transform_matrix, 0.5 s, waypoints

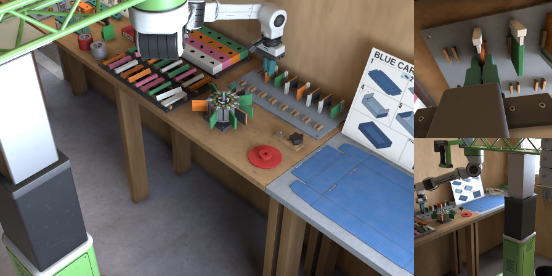R 918 110 38, 0 0 -100, -4 -100 0, 7. Base. Camera -415 -911 1161, 53 54 -65, 70 -71 -1
matrix: 0.999 -0.039 0.001 0.918 -0.039 -0.999 -0.002 0.110 0.002 0.002 -1.000 0.038; gripper: 0.007
base: 0.000 0.000 0.000

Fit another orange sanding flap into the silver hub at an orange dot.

matrix: 0.999 -0.038 -0.005 0.878 -0.038 -0.999 -0.007 0.107 -0.005 0.007 -1.000 0.124; gripper: 0.000
